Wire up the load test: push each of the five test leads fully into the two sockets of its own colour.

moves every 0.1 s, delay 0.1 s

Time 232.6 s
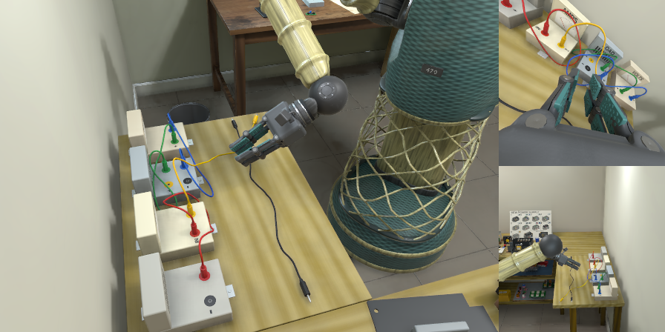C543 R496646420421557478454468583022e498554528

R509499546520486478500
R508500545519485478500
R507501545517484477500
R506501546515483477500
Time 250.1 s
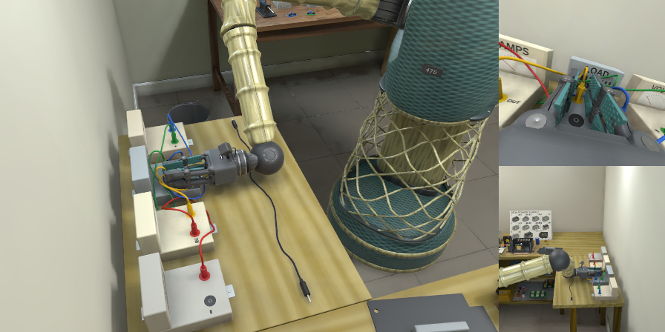C543 R454658411404500474474500596022e493579516

R531492510504500496500e503483505
R536483512511499490500
R534478517518498485500
R527482523523497483500
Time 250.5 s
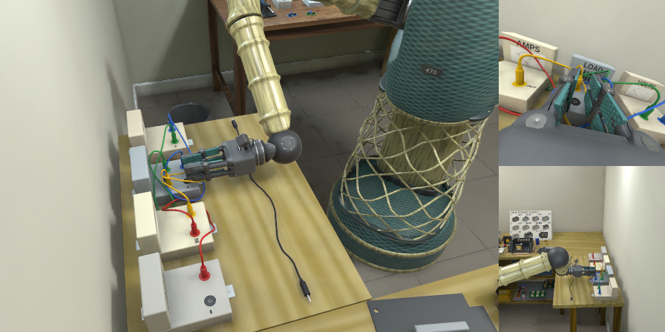C543 R467654415404510473473495596022e494572520

R519488526527494482500
R517492527529491482500
R519494531528490482500
R520493533528488482500
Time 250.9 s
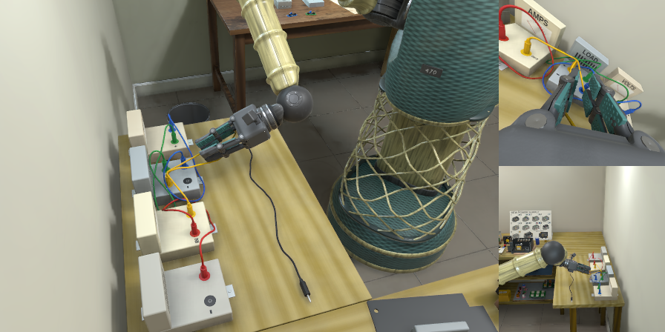C543 R475649425413543475459467585021e494558536

R520496533527485480500
R525496536526483479500
R532494542526480478500
R505494500495504504500e500502492 B500500500
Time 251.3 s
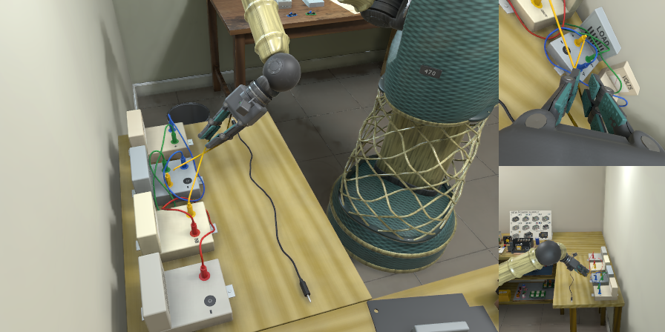C543 R476648434430569479436452560018e495550551

hold
R516487507
R515486515
hold
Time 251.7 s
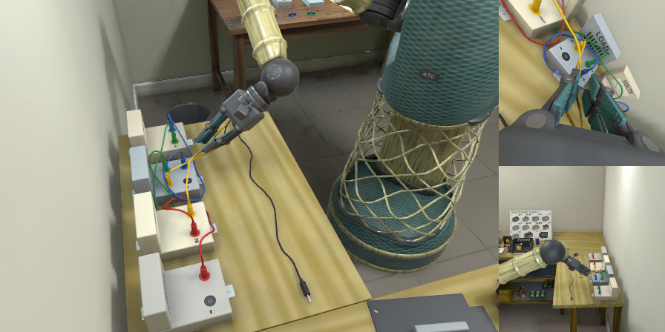C543 R475648432426563478441453565020e495550552

R499502497
R492513482
R494514486
R502497499
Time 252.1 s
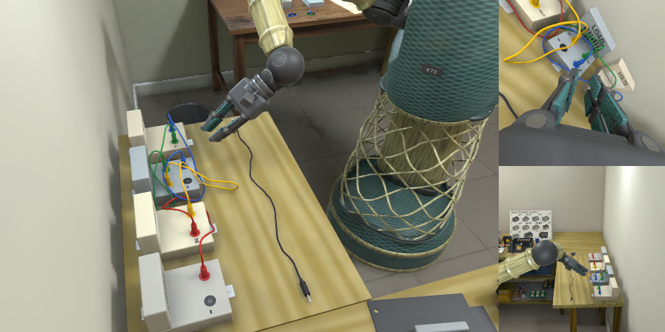C543 R477647435427565479440453564022e495551551

R504494503
R499500501
hold
hold
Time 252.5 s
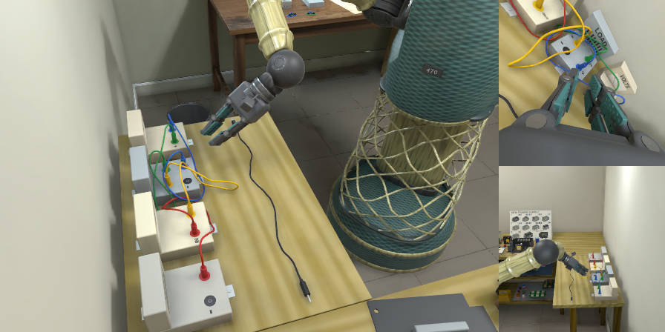C543 R477647434427565479439453564022e495551549

hold
hold
hold
R501500501
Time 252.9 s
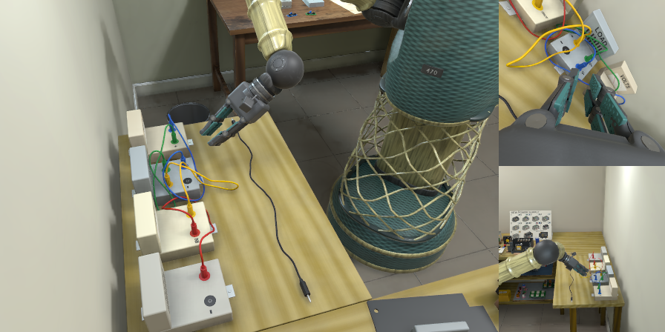C543 R477646434427565479439453564022e495551549

R504499508502499499500
R506499517505497497500
R508500527511491491500
R511501533518485485500
